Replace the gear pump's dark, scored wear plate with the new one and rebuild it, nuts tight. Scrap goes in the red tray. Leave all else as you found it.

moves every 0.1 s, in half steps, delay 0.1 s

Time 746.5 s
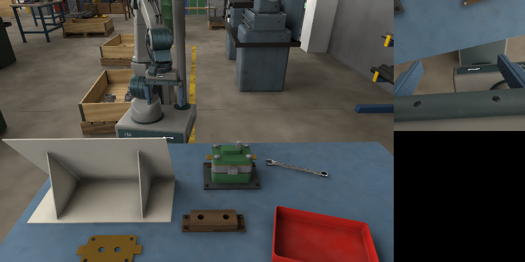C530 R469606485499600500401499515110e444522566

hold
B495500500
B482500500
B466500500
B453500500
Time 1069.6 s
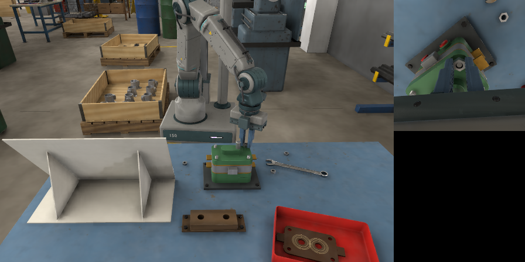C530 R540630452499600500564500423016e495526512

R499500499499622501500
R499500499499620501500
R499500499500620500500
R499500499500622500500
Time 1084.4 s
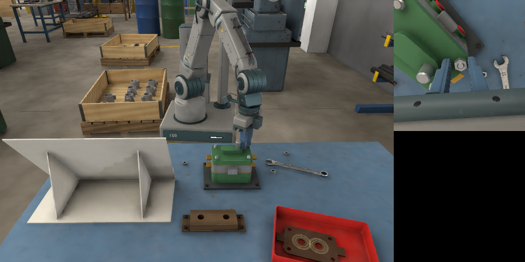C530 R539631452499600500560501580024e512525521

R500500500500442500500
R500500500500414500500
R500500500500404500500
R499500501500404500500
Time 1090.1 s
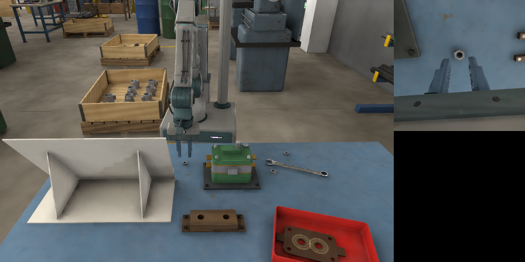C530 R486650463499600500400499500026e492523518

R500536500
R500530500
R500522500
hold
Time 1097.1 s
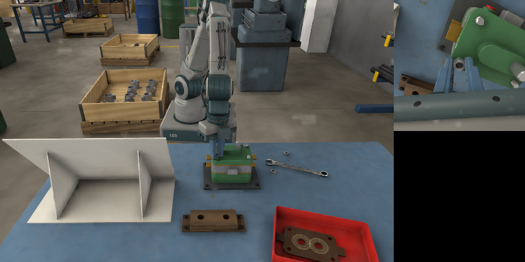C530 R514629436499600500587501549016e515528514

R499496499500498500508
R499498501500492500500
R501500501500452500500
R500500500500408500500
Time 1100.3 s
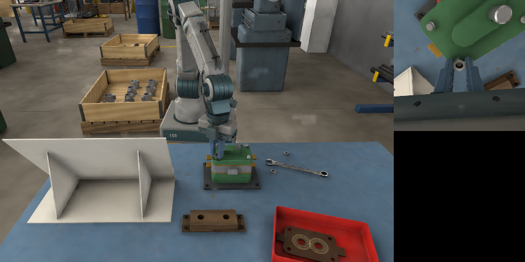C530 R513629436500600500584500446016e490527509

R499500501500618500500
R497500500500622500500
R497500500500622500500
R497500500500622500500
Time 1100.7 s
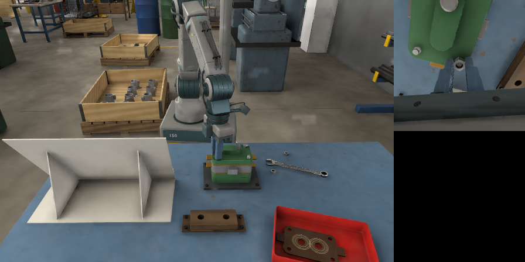C530 R514629436499600499507499400016e494526510

R497500500500622500500
R497500500500622500500
R497500500500622500500
R497500500500622500500
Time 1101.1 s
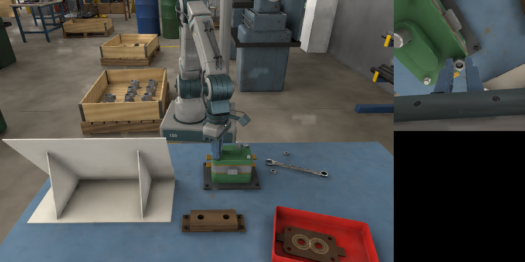C530 R514629436499600499436499423016e498526511

R497500500500622500500
R497500500500622500500
R497500500500624500500
R497500500500624500500
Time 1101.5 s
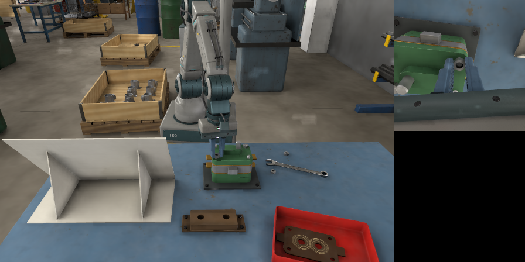C530 R514629436499600499401499511016e501526512

R497500500500622500500e527502503
R497500500500622500500
R499500499500622500500
R499500499500622500500
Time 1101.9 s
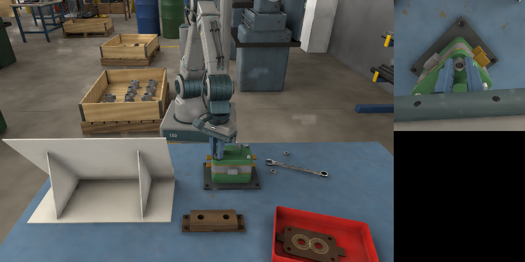C530 R514629436499600500436500577016e506527512

R499500499500622500500
R499500499500622500500
R499500499497622500500
R499500499497622500500
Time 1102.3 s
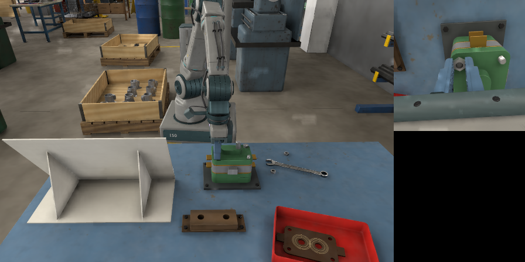C530 R514630436499600500518500598016e511527513

R499500499500620500500
R499500499500612500500
R499500499499572501500
R499500499499530501500
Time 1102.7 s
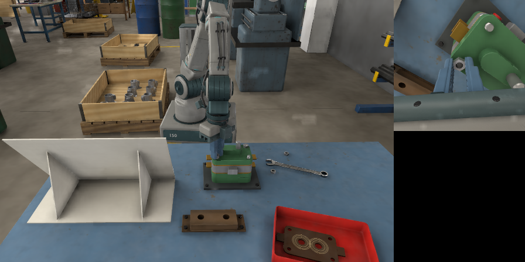C530 R514630437499600500585501552016e515528514

hold
hold
R499500499500498500510
R499500499500498500508
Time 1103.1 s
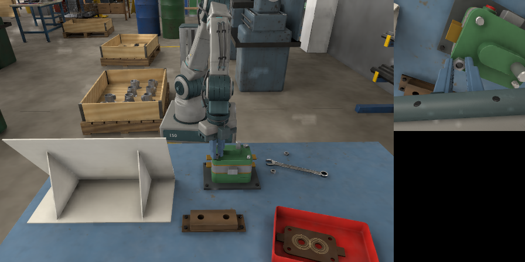C530 R514630437499600500587501549016e516528514

hold
hold
R500500500500492500500
R500500500500452500500
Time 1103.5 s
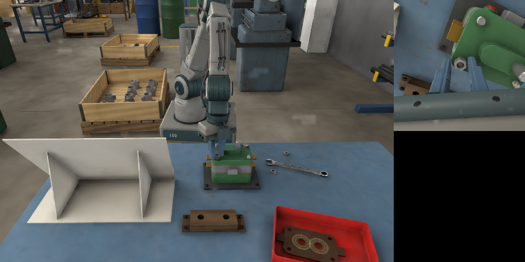C530 R513630436499600500586501551024e515528514

R500500500500406500500
R499500501500384500500
R499500501500380500500
R500500500500378500500
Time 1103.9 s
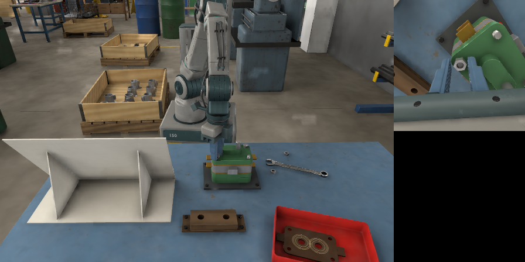C530 R513630436499600500528501596024e511527513

R500498500500378500500
R500498500500378500500
R500500500500380500500
R500502500501380501500
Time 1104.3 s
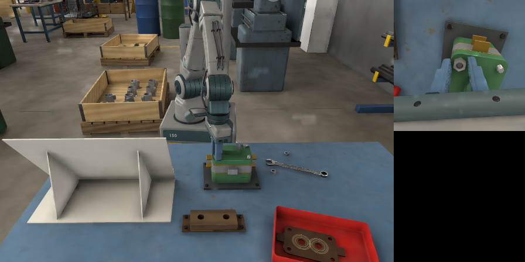C530 R513630436499600499444500583024e506527512

R500500500501378501500
R500500500500378500500
R499500501500380500500
R499500501500380500500
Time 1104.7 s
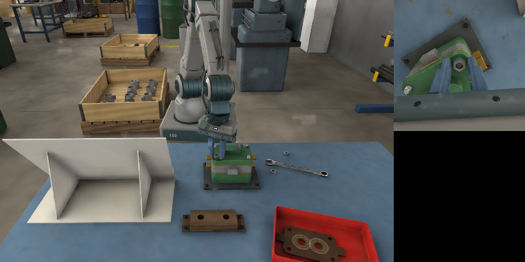C530 R513630436499600499402499521024e502526512

R500498500500378500500
R500500500500378500500
R500500500501380501500e490502496
R500500500501380501500
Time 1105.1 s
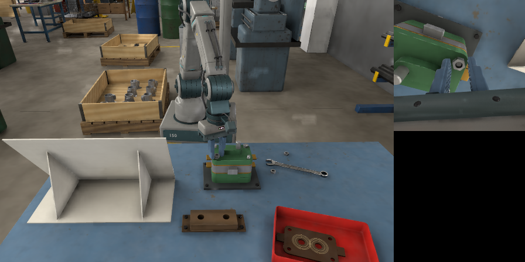C530 R513630436499600500428499431024e498526511

R500500500500378500500
R497500500500378500500
R500500500500380500500
R503500500500380500500
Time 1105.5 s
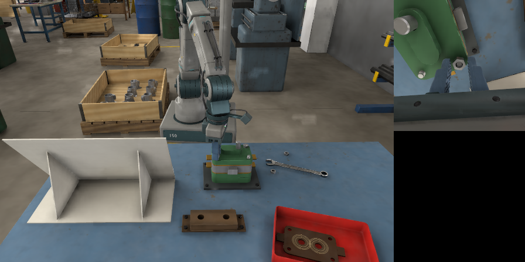C530 R513630436499600499507499400024e494527510

R500500500500378500500
R499500501500378500500
R500500500500386500476
R500500500500428500500
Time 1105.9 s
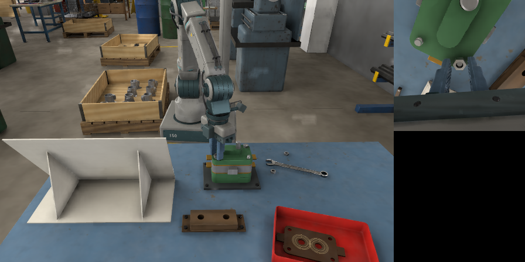C530 R513630436499600499574500432023e490527509

R497500500500472500500
hold
R499500501500508500500
R499500501500550500500
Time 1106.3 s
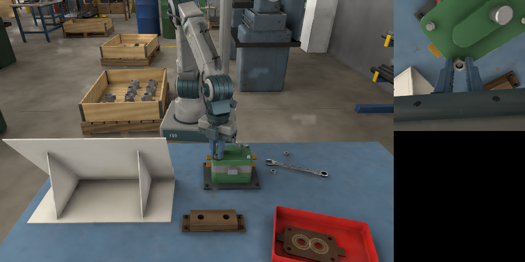C530 R514630436499600499587500450016e489527509

R499500501500594500500
R497500500500618500500
R497500500500622500500
R497500500500622500500
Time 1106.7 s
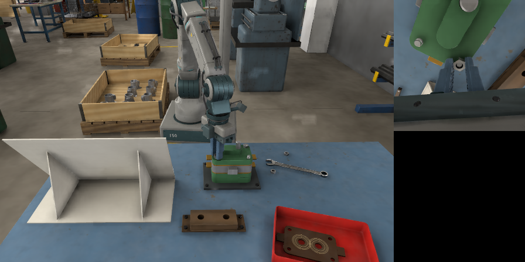C530 R514630436499600499538500408016e493527510

R497500500500622500500
R497500500500624500500
R497500500500624500500
R497500500500622500500
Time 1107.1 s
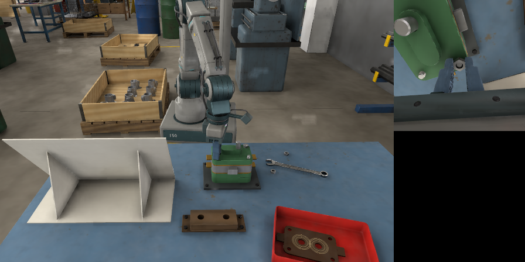C530 R514630436499600499454499411016e497526511

R497500500500622500500
R497500500500624500500
R497500500500624500500
R497500500500622500500
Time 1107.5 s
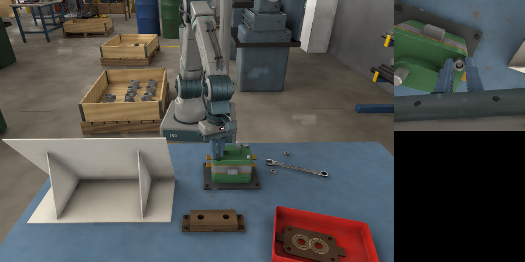C530 R514630436499600500402499478016e501526511

R497500500500622500500
R497500500500624500500e527502506
R497500500500624500500
R497500500500622500500
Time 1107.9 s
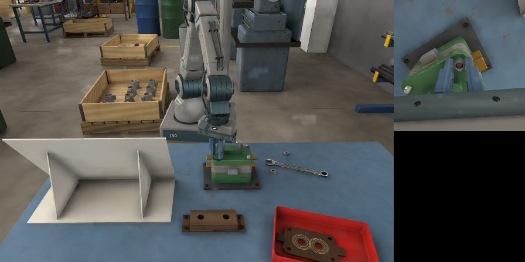C530 R514630436499600500421499561016e505527512

R497500500500622500500
R499500499500622500500
R499500499500622500500
R499500499499622501500
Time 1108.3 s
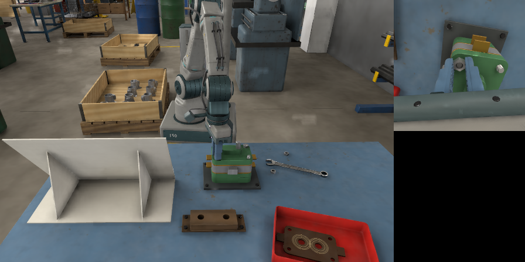C530 R514630436500600500496500600016e510527513

R499500499499622501500
R499500499500622500500
R499500499500614500500
R499500499499574501500
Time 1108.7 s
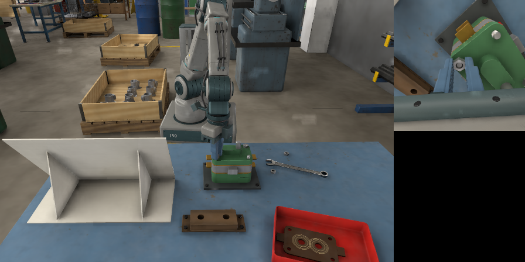C530 R514630437500600500574500568016e515528513

hold
hold
hold
R499500499500500500510
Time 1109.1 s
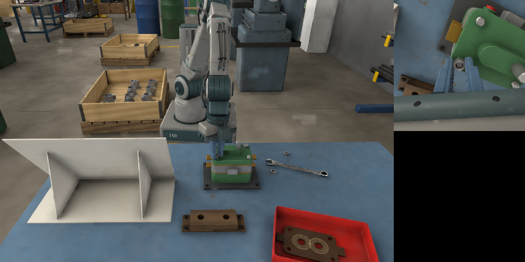C530 R514630437499600500587501550016e516529514

R499500499500500500508
hold
hold
R500500500500472500500
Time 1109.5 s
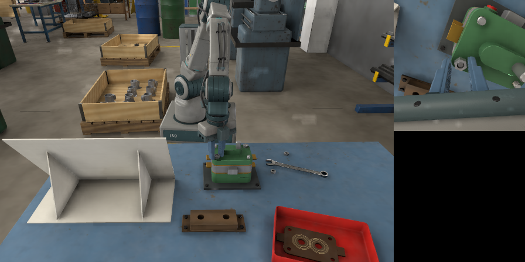C530 R513630436499600500587501549024e516529513

R500500500500426500500
R500498500500392500500
R499498501500382500500
R499500501500380500500
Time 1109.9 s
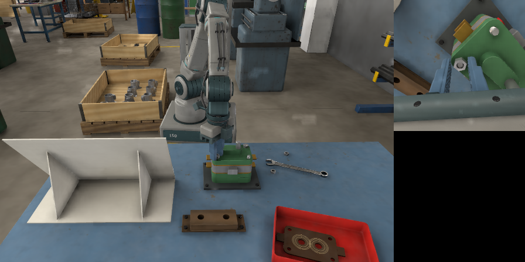C530 R513630436499600500548500588024e511528513

R500500500500378500500
R500500500500378500500
R500500500500380500500
R500500500500380500500
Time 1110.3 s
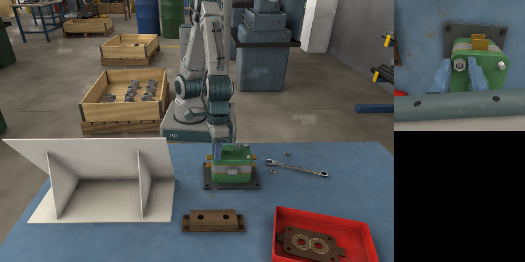C530 R513630436499600500464500593024e506527512

R500500500500378500500
R500500500501378501500
R500500500501380501500
R500500500500380500500
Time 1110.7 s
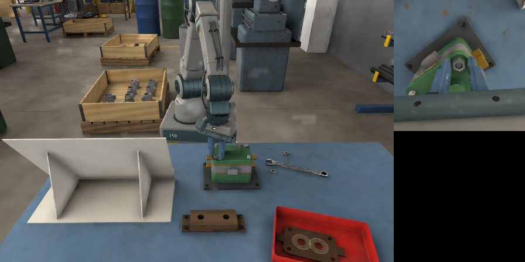C530 R513630436499600500402499522024e502527511

R499500501500378500500
R499500501500378500500
R500500500500378500500
R500498500500380500500
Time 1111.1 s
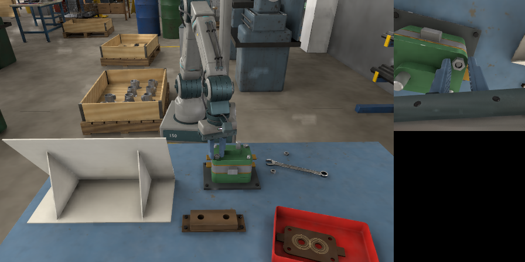C530 R513630436499600499415499448024e498526511

R500498500501380501500
R500500500501380501500e488500495
R500502500500378500500
R500500500500378500500
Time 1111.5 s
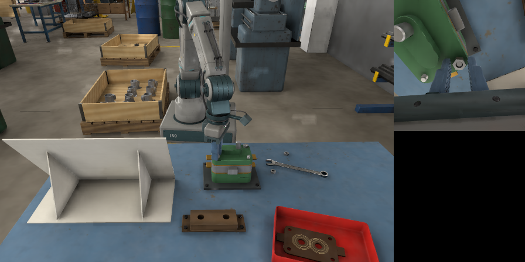C530 R513630436499600500484500401024e495526510

R500500500500378500500
R500500500500380500500
R500500500500380500500
R499500501500404500476
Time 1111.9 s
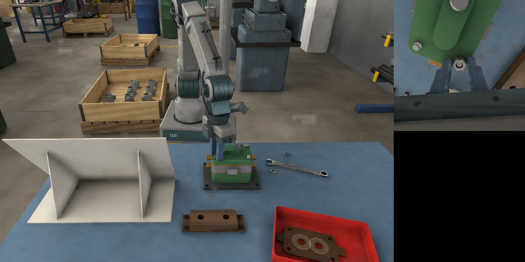C530 R513630436499600499574500432024e490527509

R500500500500450500500
hold
hold
R499500501500528500500
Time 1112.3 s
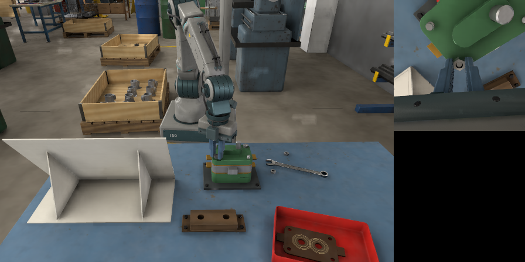C530 R513630436499600499587500450016e489527509

R499500501500574500500
R499500501500608500500
R499500501500620500500
R499500501500622500500
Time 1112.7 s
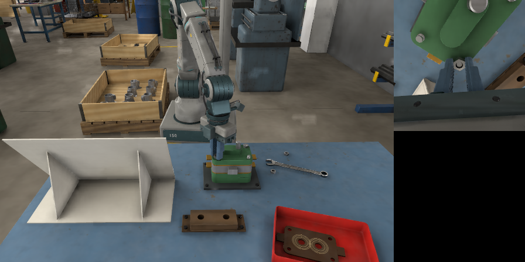C530 R513630436499600499538500408016e492527509

R500500500500622500500
R500500500500622500500
R500500500500622500500
R500500500500620500500
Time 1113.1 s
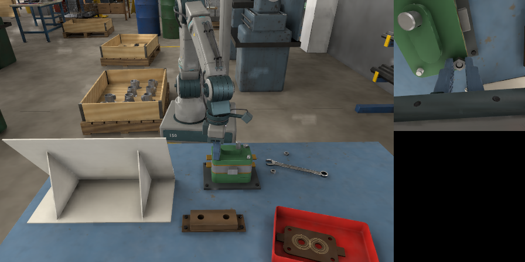C530 R513630436499600500453499412016e496526510

R499500499500620500500
R499500499499622499500
R499500499499622499500
R499500499500622500500
